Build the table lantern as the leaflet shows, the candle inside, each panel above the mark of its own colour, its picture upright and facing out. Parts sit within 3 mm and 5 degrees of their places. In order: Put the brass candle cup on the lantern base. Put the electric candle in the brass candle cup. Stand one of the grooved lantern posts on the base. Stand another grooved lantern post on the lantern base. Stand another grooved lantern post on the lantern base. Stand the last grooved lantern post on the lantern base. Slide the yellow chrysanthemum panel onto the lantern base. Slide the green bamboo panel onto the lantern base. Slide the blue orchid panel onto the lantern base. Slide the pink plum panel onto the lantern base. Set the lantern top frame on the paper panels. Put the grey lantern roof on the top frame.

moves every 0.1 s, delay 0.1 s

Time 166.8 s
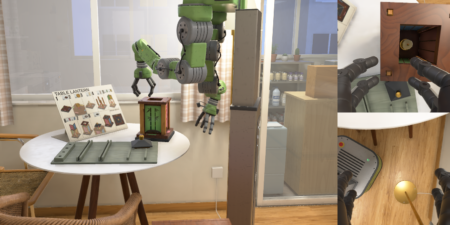C512 R550632754466594492477500597126t518426647i518574647m482574647r482426647e548558687 L465576729505598521598499481050t519533646i518467647m482467647r482533647e501537653

L499522453518499496500
L500532456517499496500
L500541459517499497500
L500546461516499497500
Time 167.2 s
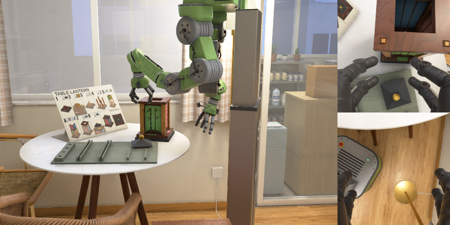C512 R550632754466594492477500597126t518426647i518574647m482574647r482426647e549558687 L465584711509588546598499482050t519533646i518467647m482467647r482533647e510551629

L500548462516499498500
L500546464515499498500
L500542468513499498500
L500533477509499499500
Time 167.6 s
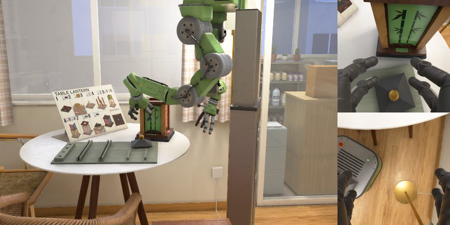C512 R550632754466594492477500597126t518426647i518574647m482574647r482426647e549558687 L465602696511575565599500483050t519533646i518467647m482467647r482533647e523561616

L500524485506500499500
L500512493503500500500
L500504497
hold
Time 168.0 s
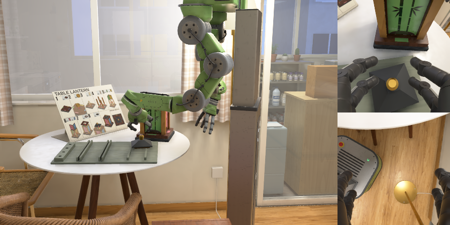C512 R550632754466594492477500597126t518426647i518574647m482574647r482426647e549558687 L464612689512568572599500483050t519533646i518467647m482467647r482533647e527564614

hold
L501500500
hold
L500503500t500495500i500505500m500505500r500495500
L500510500
L500516501t500495500i500505500m500505500r500495500
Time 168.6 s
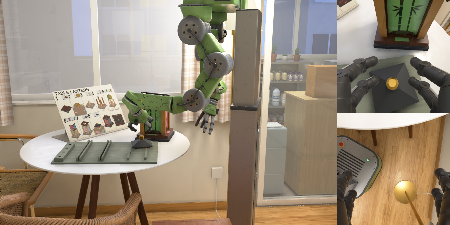C512 R550632754466594492477500597126t518426647i518574647m482574647r482426647e549558687 L464613689512568572599500484049t519532647i518468647m482467647r482533647e527564614

L500519501t500496499i500505499m500505499r500494499
L500517500t500487497i500518495m500518495r500481495
L500513499t500496499i500506499m500506499r500494499
L500507500t500502501i500497501m500497501r500503501
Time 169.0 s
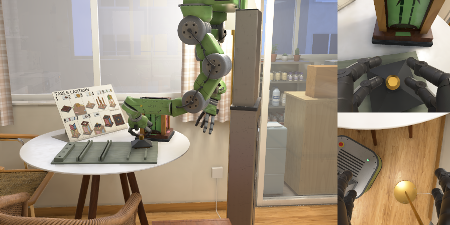C512 R550632754466594492477500597126t518426647i518574647m482574647r482426647e548558687 L464620689512568572599500483032t519525646i518476645m482476645r482524646e526566614

Lt500507502m500491503r500509503
Lm500494502
L501500499r500503500
hold
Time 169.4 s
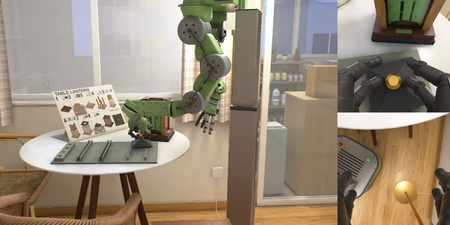C512 R550632754466594492477500597126t518426647i518574647m482574647r482426647e548558687 L464622690512568572599500484036t519526646i518474646m482473647r482526647e526566614

Lm500511500r500489500
Lr500490500
Lm500511499r500489500
hold
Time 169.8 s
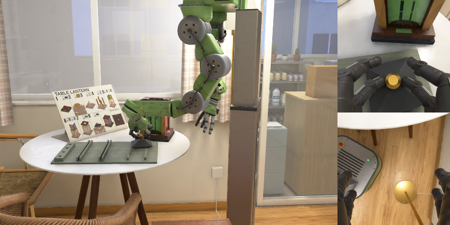C512 R550632754466594492477500597126t518426647i518574647m482574647r482426647e548558687 L464622689512568572599500484037t519527647i518473646m482481647r482519647e526566614

Lm500507499r500495500
Lm500510498r500493499
Lm500513497r500490498
Lm500514496r500488496
Lm500516494r500486494
Lm500517493r500484494
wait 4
L500499501
hold
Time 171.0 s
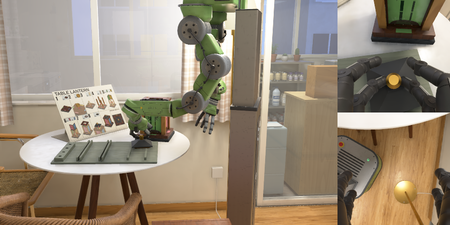C512 R550632754466594492477500597126t518426647i518574647m482574647r482426647e548558687 L464622689512568572599500484037t519527647i518473646m482484648r482517648e526566614

hold
hold
L501494500
L501486501
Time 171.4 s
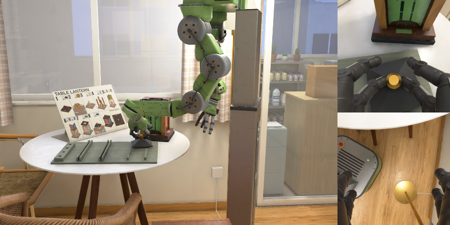C512 R550632754466594492477500597126t518426647i518574647m482574647r482426647e549558687 L464622690512568572599500484037t519527647i518473646m482484648r482517648e526566614

L502474504500501500500
L503463507
L504453512500502500500
L505447516500503500500
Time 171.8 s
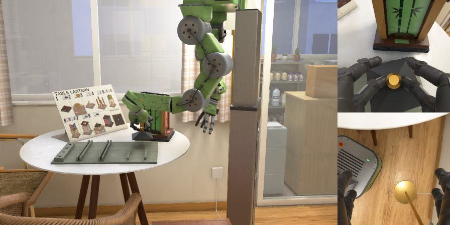C512 R550632754466594492477500597126t518426647i518574647m482574647r482426647e549558687 L465610692512568572599500483037t519527647i518473646m482484648r482517648e527564614

L506444518500504500500
L506443519500504499500
L507443519500504499500
L507444520501504500500
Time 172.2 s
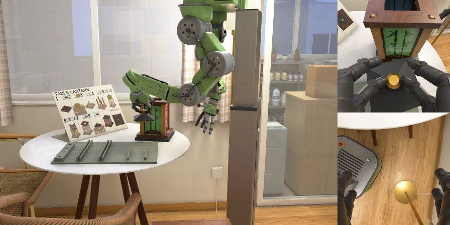C512 R550632754466594492477500597126t518426647i518574647m482574647r482426647e549558687 L467588699516569571598500478038t519527647i518473646m482484647r482517648e523559616

L508449523501505500500
L509456529500506500500
L512469537500507500500
L514480544500508499500
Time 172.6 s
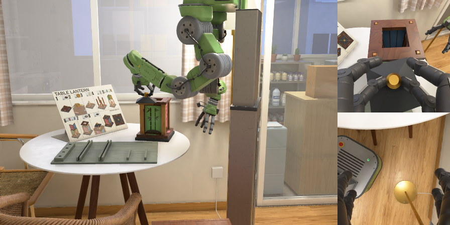C512 R550632754466594492477500597126t518426647i518574647m482574647r482426647e548558687 L471568710521569570596500471038t519527647i518473646m482484647r482517648e516552621

L516490550501509499500
L517496553501510500500
L517501550501509500500
L515503543501508500500
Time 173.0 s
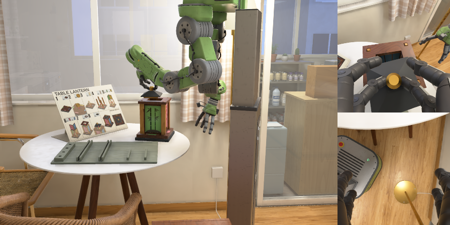C512 R550632754467594492477500597126t518426647i518574647m482574647r482426647e548558687 L478565731531568566591499459038t519527647i518473646m482484647r482517648e508548633

L510506529501505501500
L506506517501503501500
L503504506
hold
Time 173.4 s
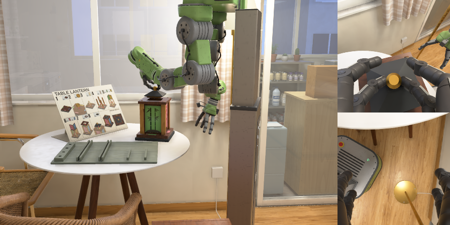C512 R550632754467594492477500597126t518426647i518574647m482574647r482426647e548558687 L482567742535568564588500452038t519527647i518473646m482484647r482517648e504546643

hold
hold
hold
hold
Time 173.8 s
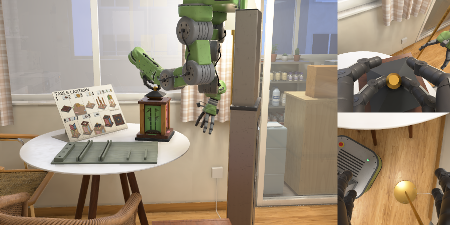C512 R550632754467594492477500597126t518426647i518574647m482574647r482426647e549558687 L482567742535568564588500452038t519527647i518473646m482484647r482517648e504547643

L500501499
L500504498499500500500
L500506498
Re500499500 L500507498e500507500
L500508498500499500500
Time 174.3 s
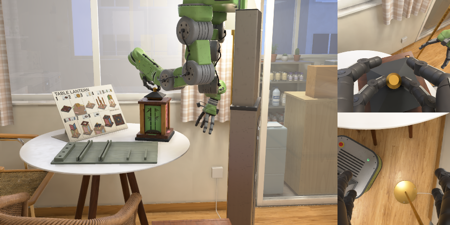C512 R550632754466594492477500597126t518426647i518574647m482574647r482426647e549558687 L481569742535569564588500452038t519527647i518473646m482484647r482517648e504547643

L500508499
L501507499
L501505499
hold
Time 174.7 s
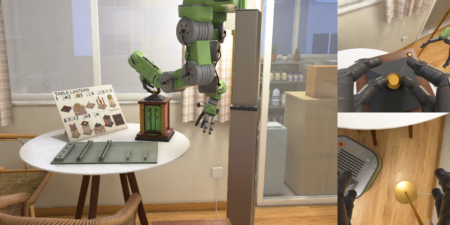C512 R550632754467594492477500597126t518426647i518574647m482574647r482426647e549557687 L481572742534569564588499453038t519527647i518473646m482484647r482517648e504549642

hold
Lt500511500i500489500m500490500r500510500
Lt500514500i500486500m500488501r500512501
Lm500487501r500513501
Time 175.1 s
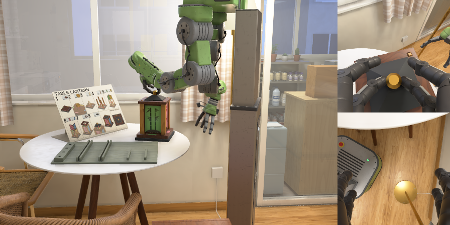C512 R550632754466594492477500597126t518426647i518574647m482574647r482426647e549558687 L481573742534569564588500453047t519532647i518469646m482481647r482519647e504550642

L501500499m500487501r500513500
Lm500488499r500511499
Lm500489499r500511499
Lm500491499r500508499
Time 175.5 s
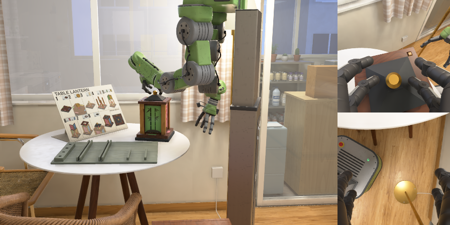C512 R550632754467594492477500597126t518426647i518574647m482574647r482426647e549558687 L481573742534569564588500453065t519541647i518460646m482466648r482535648e504550642

Lm500495499
hold
hold
L500494498
L499487496
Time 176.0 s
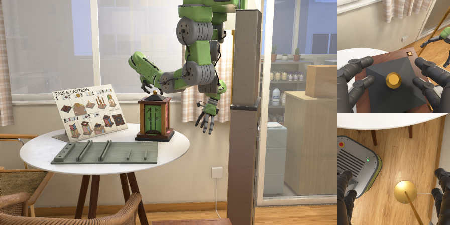C512 R550632754466594492477500597126t518426647i518574647m482574647r482426647e549558687 L481573742534569564588500453065t519541647i518460646m482459647r482541647e504550642

L496479490
L492473483
L487468474
L483466466
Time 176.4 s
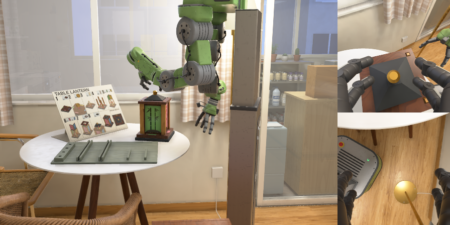C512 R550632754466594492477500597126t518426647i518574647m482574647r482426647e549558687 L479566738534569564588500453065t519541647i518460646m482459647r482541647e504547641

L481468463
L482472465
L486478472
Re500499500 L490484480e494494496
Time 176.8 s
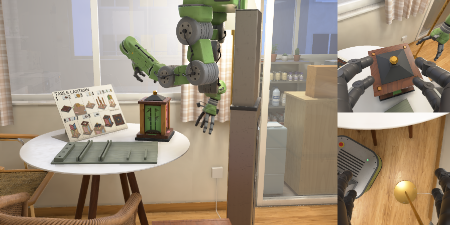C512 R550632754466594492477500597126t518426647i518574647m482574647r482426647e549558687 L472553725534568565589500453065t519541647i518460646m482459647r482541647e502542636

L496492490
hold
hold
hold
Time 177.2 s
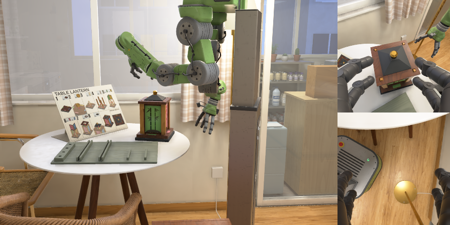C512 R550632754467594492477500597126t518426647i518574647m482574647r482426647e549557687 L469549720534569564588500453065t519541647i518460646m482459647r482541647e500540635

hold
hold
hold
hold
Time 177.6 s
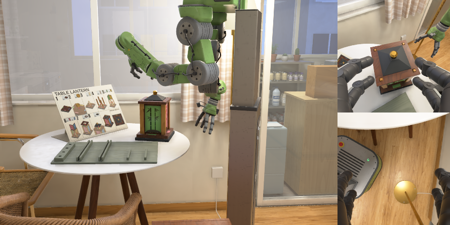C512 R550632754467594492477500597126t518426647i518574647m482574647r482426647e549557687 L469549720534569564588500453065t519541647i518460646m482459647r482541647e500540635

hold
hold
hold
hold
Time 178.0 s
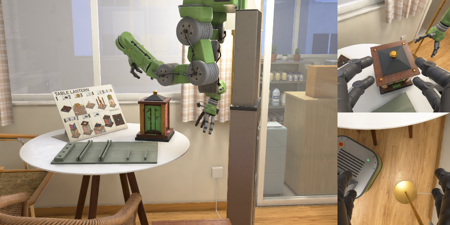C512 R550632754467594492477500597126t518426647i518574647m482574647r482426647e549557687 L469549720534569564588500453065t519541647i518460646m482459647r482541647e500540635

done
